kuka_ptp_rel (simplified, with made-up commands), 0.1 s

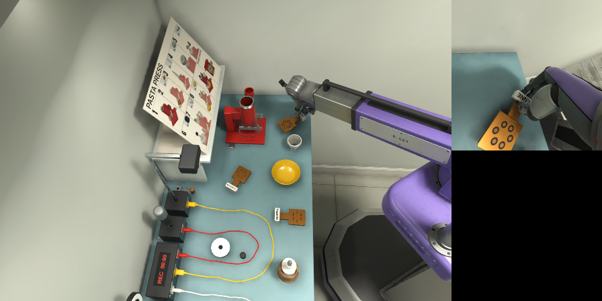R joints -17 76 130 -21 -82 108, 637 122 828, -1 27 -96, 6 -96 -27, 14, tips 15 33 122, 24 62 123, 6 62 122, -8 28 65, -17 31 56. Torso joints 695. Base. Camera -31 706 1992, 50 -16 -85, -48 -87 -12

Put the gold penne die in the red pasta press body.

PTP_REL {A1 -0.16, A2 0.03, A3 0.3, A4 0.50, A5 -0.74, A6 2.33}
GRIP(0.0)
